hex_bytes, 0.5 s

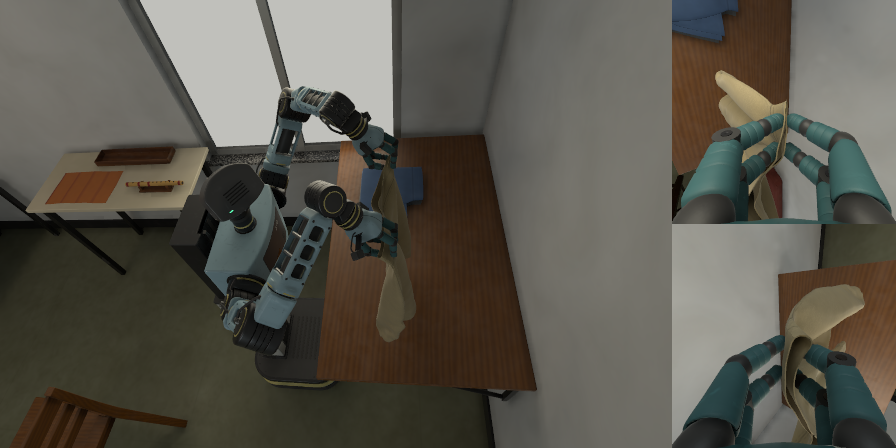R 26 764 473, 57 82 -5, -81 58 7, 0, tips 19 -4 132, 19 12 132, -19 7 133, -19 -7 132. L 49 765 748, 57 82 -5, 82 -57 -7, 0, tips 18 9 129, 19 -7 128, -19 -10 130, -19 5 129. Base. Camera 1326, -11 81 58, 99 13 0

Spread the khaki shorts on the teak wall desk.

8898647B8800800800FFF80080080080080080080080080080080080088D7947B4800800800FFF800800800800800800800800800800800800800800800
